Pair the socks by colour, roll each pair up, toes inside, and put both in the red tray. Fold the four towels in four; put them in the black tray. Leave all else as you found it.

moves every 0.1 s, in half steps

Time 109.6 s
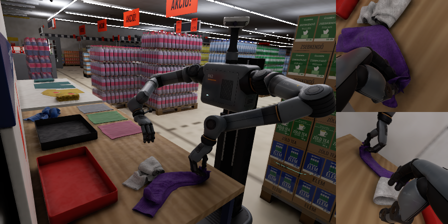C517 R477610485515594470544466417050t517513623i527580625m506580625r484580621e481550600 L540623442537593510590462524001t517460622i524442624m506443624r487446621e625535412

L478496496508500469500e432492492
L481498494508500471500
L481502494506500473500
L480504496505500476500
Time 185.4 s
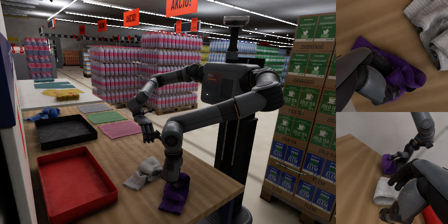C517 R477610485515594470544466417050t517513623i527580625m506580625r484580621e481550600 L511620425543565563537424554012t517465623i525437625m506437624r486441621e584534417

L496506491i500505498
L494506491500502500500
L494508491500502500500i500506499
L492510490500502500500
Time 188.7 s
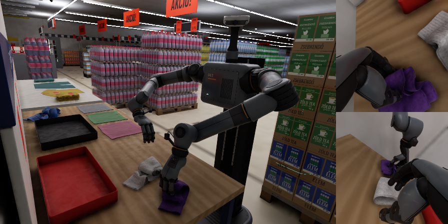C517 R477610485515594470544466417050t517513623i527580625m506580625r484580621e481550600 L506627416514597519557476578026t517475624i525433625m506433625r486433621e593532413

L497502495495500503500t500505499i500497500m500497500r500496500
L497500495495500503500m500497500
L497502495497500504500t500504500i500496500m500496500r500496500
L497500495495500503500t501504500i500496500m500496500r500496500
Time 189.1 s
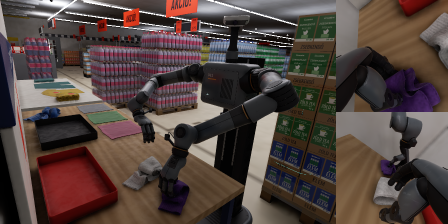C517 R477610485515594470544466417050t517513623i527580625m506580625r484580621e481550600 L505627415512598517558480579034t517480623i526430625m506429625r485429621e594533413

L498500498495500503500t501504500i500496500m500496500r500496500
L500500500495500505500t501504500i500496500m500496500r500496500
L502494500493500507500t500504500i500496500m500496500r500496500
L504486503491500506500t500504500m500496500r500496500
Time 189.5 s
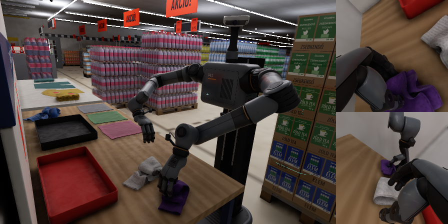C517 R477610485515594470544466417050t517513623i527580625m506580625r484580621e481550600 L504626415508599512558485580044t517485623i526425625m506425625r485424621e595533413

L505476507488500508500t500505500i500496500m500496500r500496500e513486497
L506466509488500510500m500497500
L508458512488500510500t500502501i500495500m500496500r500496500
L510456512488500508500t500500501
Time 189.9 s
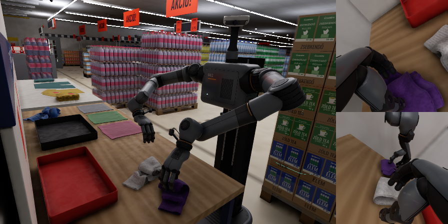C517 R477610485516594470544466417050t517513623i527580625m506580625r484580621e481550600 L506619416502600503559497581053t517490623i527421625m506420625r484420621e598530412

L507472507493500505500
L502490502
hold
hold
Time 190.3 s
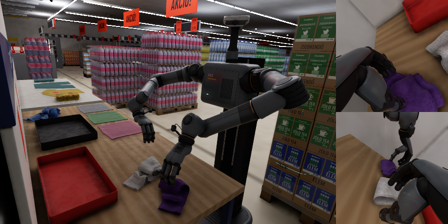C517 R477610485515594470544466417050t517513623i527580625m506580625r484580621e481550600 L506616417500600500559501581054t517489624i527418625m506418625r484418621e600529412

hold
hold
hold
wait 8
L508500510491488506500t500503500i500497500m500497500r500496500
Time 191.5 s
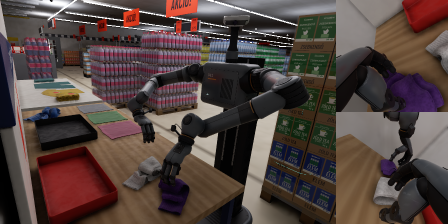C517 R477610485515594470544466417050t517513623i527580625m506580625r484580621e481550600 L506616417500600500559500581054t517489624i527418625m506418625r484418621e600529412

L515502517483476511500t500502500r500497500
L516504522481472510500t500505500i501494500m500494500r499494500e476518505
L516504520482472509500t500502500i500498500m500497500r500498500e474522507
L512504519484478507500t500507500i501494500m500494500r499494500e476522507
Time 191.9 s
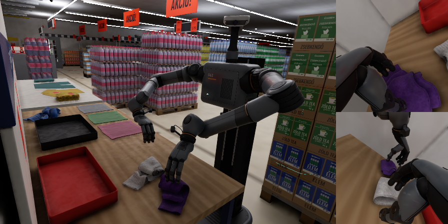C517 R477610485515594470544466417050t517513623i527580625m506580625r484580621e481550600 L509616421493599486541515590063t517493624i527413625m506413625r484413621e596533413

L511506515487482505500t500503500i500498500m500497500r500497500
L506506509491486504500t500507500i501493500m500493500r499493500
L505508505494490501500
L504508503
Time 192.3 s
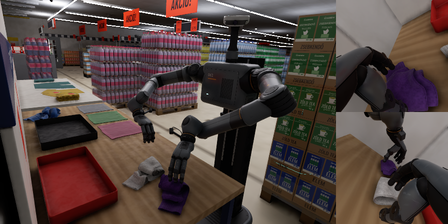C517 R477610485515594470544466417050t517513623i527580625m506580625r484580621e481550600 L511618423492597478531523592075t517499624i528407625m506407625r483407621e592537414

L502512502
L500516500
L500520500
L500524500
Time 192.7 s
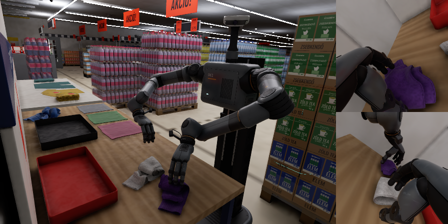C517 R477610485515594470544466417050t517513623i527580625m506580625r484580621e481550600 L511621423493597477530524592078t517501624i528406625m506406625r483406621e592540415

L500528500
L500530500
L500530500e489512506
L502520500
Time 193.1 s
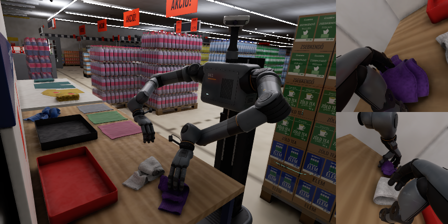C517 R477610485515594470544466417050t517513623i527580625m506580625r484580621e481550600 L511628423493597478531524592078t517501624i528406625m506406625r483406621e590543416

hold
hold
hold
Lt500501499
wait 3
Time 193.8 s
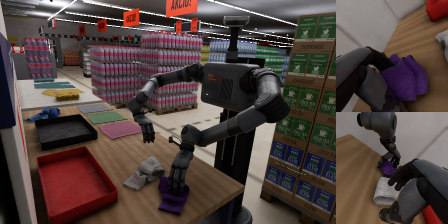C517 R477610485515594470544466417050t517513623i527580625m506580625r484580621e481550600 L511628423493597478530523592078t517501623i528406625m506406625r483406621e590543416

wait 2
Lt500498500i500502500m500502500r500502500
L500502500498500502500t500494501m500501500r500505500
Lt500489501i500504500m500503500r500505500
L500502498i500504500r500505500
L499502496498500500500t500489500i500505500m500503500
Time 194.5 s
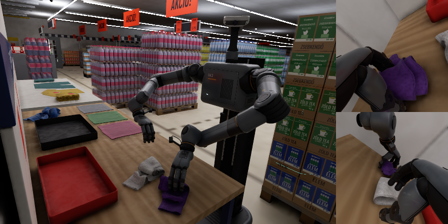C517 R477610485515594470544466417050t517513623i527580625m506580625r484580621e481550600 L511628423492597477530524592068t517493624i528409625m506408625r484411621e590543416

L498502498t500491500i500506501m500504500r500504500
L500502500498500502500t500492499i500506500m500505500r500504500
Lt500493499i500506500m500506500r500505500
L500500498t500494499i500506499m500506499r500505500
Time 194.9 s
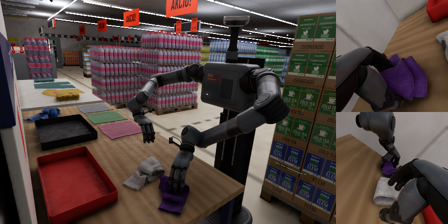C517 R477610485515594470544466417050t517513623i527580625m506580625r484580621e481550600 L511629423492597476530526592052t517483623i527416625m506413625r484415621e590544416

L498500498498500500500t500494500i500506500m500506500r501506500
Lt500494500i500506500m500506500r501506500
L500502500498500502500t500494499i500506500m500506500r501506500
Lt501494499i500506500m500506500r501506500
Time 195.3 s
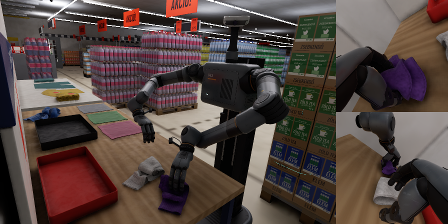C517 R477610485515594470544466417050t517513623i527580625m506580625r484580621e481550600 L511629422491596474530527591039t517477623i526422625m506420624r485422621e589544416

L500502498t501494499i500505499m500505500r500505500
L500500498498500500500t500495499i500505499m500505499r500505500
L500500500498500502500t500495499i500504499m500505499r500504500
L500500500498500502500i500504500m500504500r500503500
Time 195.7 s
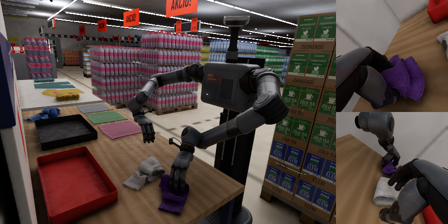C517 R477610485515594470544466417050t517513623i527580625m506580625r484580621e481550600 L511629422491596473530529591028t517471622i526428624m506425624r485428621e589544417

L500502498498500502500t500496500m500503500r500503500
L498502498496500501500i500503500m500503500
Lt500496500i500503500m500503500r500503500
L500500500498500500500t500496499i500504499m500504500
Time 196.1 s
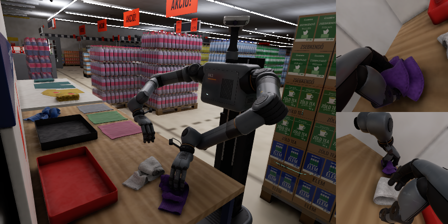C517 R477610485515594470544466417050t517513623i527580625m506580625r484580621e481550600 L511629422490595471530531590024t517469622i526430624m506428624r485431621e589545417

L500500500498500502500t500496499r500503500
L500502500498500502500t500495499i500504499m500503499
L500502498498500502500m500503500r500502500
L500500498496500501500
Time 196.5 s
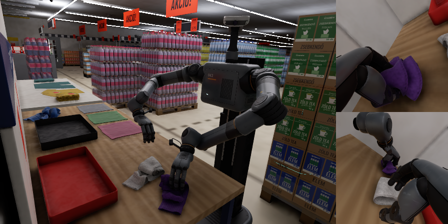C517 R477610485515594470544466417050t517513623i527580625m506580625r484580621e481550600 L511629422489594469529533590019t517467622i525433624m506430624r486434621e589545417

Li500503500r500501500
L500502500498500500500t501496499i500503500m500503499r500502500
L498502498498500502500
Li500504499
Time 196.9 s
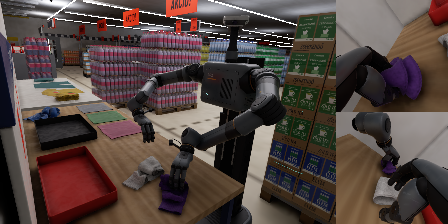C517 R477610485515594470544466417050t517513623i527580625m506580625r484580621e481550600 L511629421489594467529535589017t517466622i525433624m506432624r486435621e588546417

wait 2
Li500503500m500502500
hold
L500498498507500497500r500501500
L500490498518500493500t501495499m500503499
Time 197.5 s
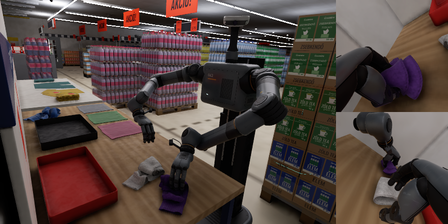C517 R477610485515594470544466417050t517513623i527580625m506580625r484580621e481550600 L511628421490595470530532590016t517466622i525434624m506432624r486436621e589546417

L501484496526500491500i500504499
L499482496529502490500r500501500e521464486
L498482498529502490500e519462488
L500484500529502490500m500502500
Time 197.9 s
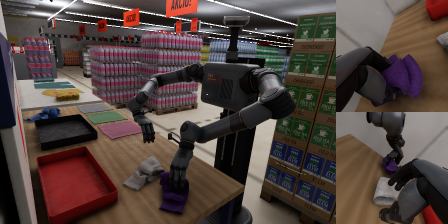C517 R477610485515594470544466417050t517513623i527580625m506580625r484580621e481550600 L511625421497600491532509594015t518465622i525435624m506433624r486437621e593539414

L500484500529502490500t500495499
L500486498529504490500
L500486498529504490500m500502500r500501500
L502486502529504490500i500504499m500503499
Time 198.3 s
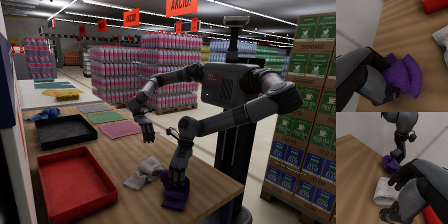C517 R477610485515594470544466417050t517513623i527580625m506580625r484580621e481550600 L511622422505599513535486593014t517465622i525435624m506434624r486437621e597534413

L501486504529508490500r500502499
L501486506527510489500t500494498
L498488510527512489500
L500490512527512487500m500502500
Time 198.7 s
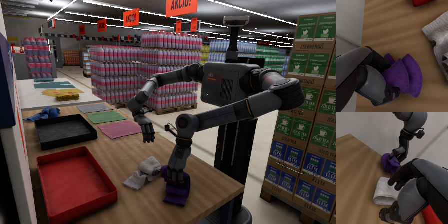C517 R477610485515594470544466417050t517513623i527580625m506580625r484580621e481550600 L512619425515593532540464584014t517465622i525435624m506435624r486439621e598531412

L500492510527514487500e487488501
L498494510525514487500
L496498507526512485500
L496502507528514483500
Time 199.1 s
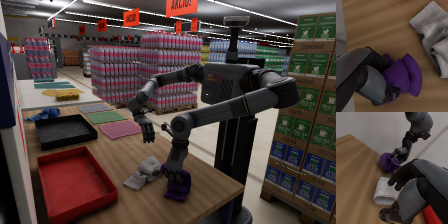C517 R477610485515594470544466417050t517513623i527580625m506580625r484580621e481550600 L512618427529583548543444571013t517465622i525435624m506435624r486439621e594530413

L498504508528514481500
L499504506526514481500
L497506505524514483500
L497506504517510487500
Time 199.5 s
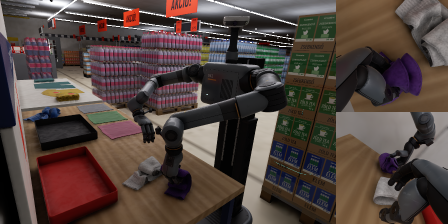C517 R477610485515594470544466417050t517513623i527580625m506580625r484580621e481550600 L512619429545567559541426554013t517465622i525435624m506435624r486439621e587534416

L498504502510506492500
L498504500
L496506497
L495508493
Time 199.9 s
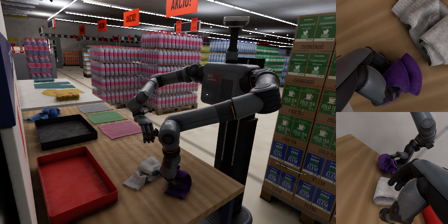C517 R477610485515594470544466417050t517513623i527580625m506580625r484580621e481550600 L511620429547565560540424551013t517465622i525435624m506435624r486439621e584536417

L494510491
L492512488
L489514483
L488514481
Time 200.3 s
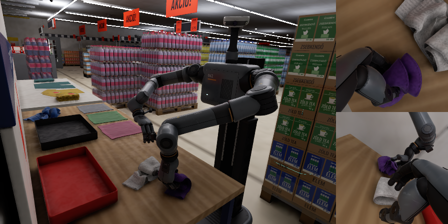C517 R477610485515594470544466417050t517513623i527580625m506580625r484580621e481550600 L509623426547565560540424551013t517465622i525435624m506435624r486439621e581538419

L491510486
hold
hold
L500500500
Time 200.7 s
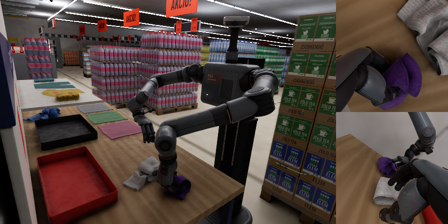C517 R477610485515594470544466417050t517513623i527580625m506580625r484580621e481550600 L508624424547565560540424551013t517465622i525435624m506435624r486439621e580540420

hold
hold
hold
L500500498495500505500
L500498498488500510500e519480490
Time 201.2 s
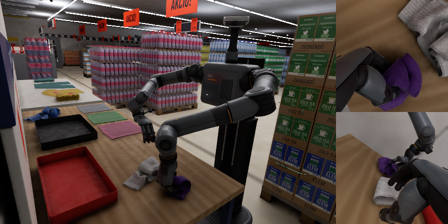C517 R477610485516594470544466417050t517513623i527580625m506580625r484580621e481550600 L508624424545568558541426553013t517465622i525435624m506435624r486439621e580539419

L500498500485500511500
L498500500485500513500
L500502500485502513500
L500500498485500513500
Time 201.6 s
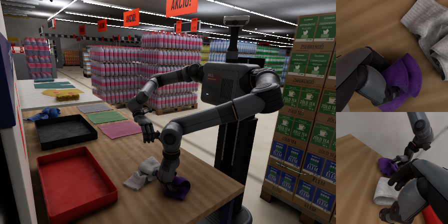C517 R477610485516594470544466417050t517513623i527580625m506580625r484580621e481550600 L507624423539578549548437561013t517465622i525435624m506435624r486439621e585536417

L500502498483500513500
L500504500481500514500
L500504500478500516500
L500506500478500518500
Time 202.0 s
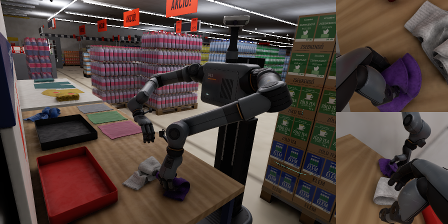C517 R477610485516594470544466417050t517513623i527580625m506580625r484580621e481550600 L507625423529589536554453570013t517464622i525435624m506435624r486439621e589534415

L500506500480500518500
L502506500481500514500t500495499
L500506500485500513500t500496499e507498497
L498504498488500510500
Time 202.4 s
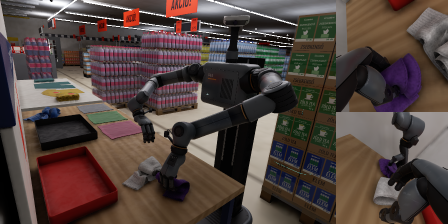C517 R477610485515594470544466417050t517513623i527580625m506580625r484580621e481550600 L506627422519595524559469575013t517465622i525435624m506434625r486439621e593533414

L496502497493500507500t500499500i500502500m500501500r500499500
L499502496495500503500t500505501i500499500m500499500r500495500
L497502493497500504500t500510502i500497501m500497500r499492500
L495500493498500502500i500498500m500498499r500494500
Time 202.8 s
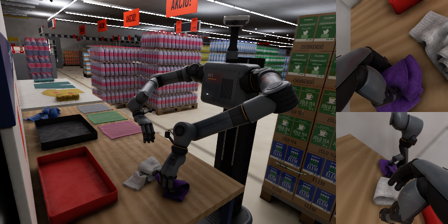C517 R477610485515594470544466417050t517513623i527580625m506580625r484580621e481550600 L506627421516596521559474576022t517471623i525433625m506432625r486433621e594534413

L495500495498500502500t500510501i501495500m500495500r499494500
L495500495t499506500i500498500m500499500r500498500
L497500495498500502500t499509500i500495500m500495500r500495500
L495500495t499505500i500499500m500499500r500498500
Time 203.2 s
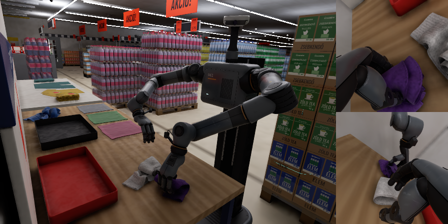C517 R477610485515594470544466417050t517513623i527580625m506580625r484580621e481550600 L504627420515597519560475576035t517480624i526429625m506429624r485428621e593534414

L497500495497500504500t500509499i500495500m500495500r500495500
L498498498495500503500t500505499i500498500m500498500r500498500
L502492500493500505500t500507499i501494500m500494500r500495500
L503482505490500508500t500504500i500497500m500496500
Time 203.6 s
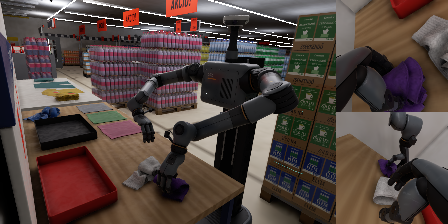C517 R477610485515594470544466417050t517513623i527580625m506580625r484580621e481550600 L504625419512598515560481577047t517487623i526424625m506424625r485424621e594534413

L508468510488500510500t500505500i500495500m500495500r500495500
L510458512485500513500t500500501m500497500r500496500
L510450512483500515500t500500501i500496500m500496500r500495500
L509450514483500515500t500498501i500497500r500497500
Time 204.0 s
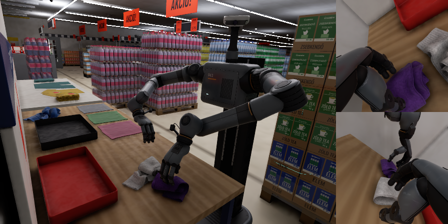C517 R477610485515594470544466417050t517513623i527580625m506580625r484580621e481550600 L506616422502600503562496579053t517489624i527420625m506419625r484419621e599532412

L506468509488500508500t500499500
hold
hold
hold
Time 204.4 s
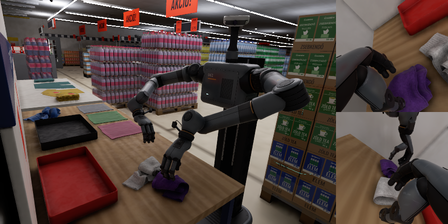C517 R477610485516594470544466417050t517513623i527580625m506580625r484580621e481550600 L506614422500600500561500579054t517488624i527418625m506418625r484418621e601531412

hold
hold
hold
hold
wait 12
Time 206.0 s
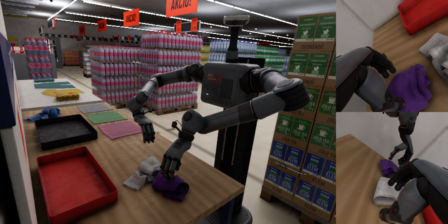C517 R477610485515594470544466417050t517513623i527580625m506580625r484580621e481550600 L506614422500600500562500579054t517488624i527418625m506418625r484418621e601531412

R474500509 L497496504498502502500i500499500m500499500r500499500
R446500515 L496492509497502504500t500501500
R437500518 L493490513497500504500e494496501
R441502516 L491492514495500503500i500499500m500499500r500499500e489496502
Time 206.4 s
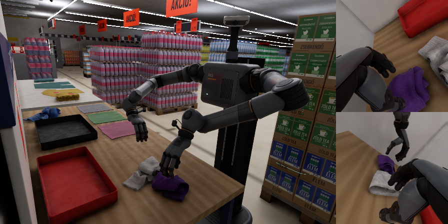C517 R466610488516594470544466417050t517513623i527580625m506580625r484580621e481551599 L505612424498600498562503578055t517489624i527418625m506417625r484417621e601531412

R444500513 L488494518495502503500t500501500e483502503
R449500512 L489496522495502503500t500501500i500499500m500499500r500499500e485508503
R455502509 L489498524495502505500i500499500m500499500e481508504
R460502506 L487498524495502505500t500501500i500499500m500499500r500499500
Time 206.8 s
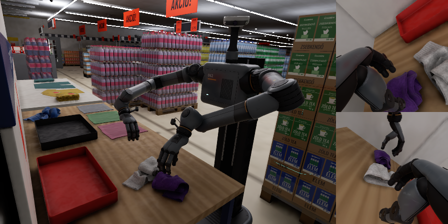C517 R456610490516594470544466417050t517513623i527580625m506580625r484580621e480553596 L502611429495600494563508577057t517490624i527417625m506416624r484417621e597531412

R463500503 L484500527495502503500t500501500i500499500m500499500
R467500501 L484502529495500503500t500502500i500499500m500499500r500499500
R469502502500498500500 L483504535495500505500t500501500
R469502502 L481506541495500505500t500501500i500499500m500499500r500499500
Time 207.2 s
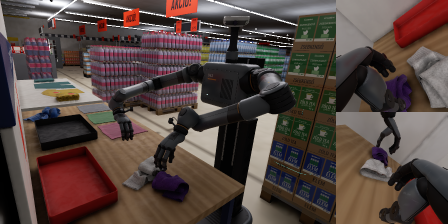C517 R448610490516594470544466417050t517513623i527580625m506580625r484580621e479554592 L499612436491599490563513577059t516491624i527416625m506416624r484416621e592534414

R472500498e492498478 L478508547495502505500
R474502499500498502500e494496480 L475510550495502505500t500501500i500499500m500499500r500499500
R476502499 L475512554493500505500
R480502498500498500500 L474512558493500505500t500501500i500499500m500499500r500499500e449524528
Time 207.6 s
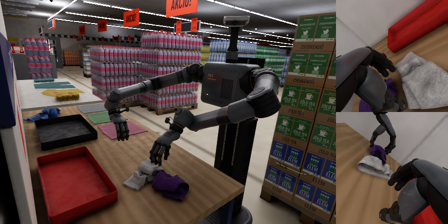C517 R442611490516594470546466418050t517513623i527580625m506580625r484580621e478554587 L493614447488598485563519576060t516492624i527415625m506415624r484415621e583540418

R482500496500498500500 L471514561493502505500e446520532
R489500496500498500500 L471514559494502507500e452524533
R493500496 L484508538e471516523
L496502511
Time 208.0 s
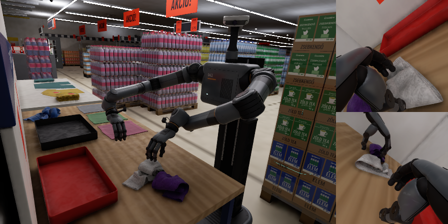C517 R440611489517594470547466418050t517513623i527580625m506580625r484580621e477554584 L488616457485597482563523574061t516492624i527415625m506414624r484414621e573544424

R502500498
L502500498500500500500
hold
L500502500
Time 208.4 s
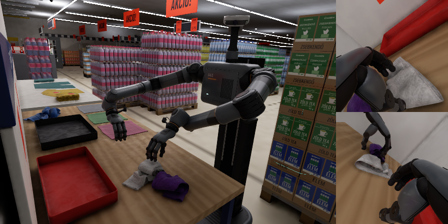C517 R440611489516594470547466418050t517513623i527580625m506580625r484580621e477554583 L488616456485597482563523574061t516492624i527415625m506414624r484414621e573544424

L500512500
L500524500
L500528500
L502528502
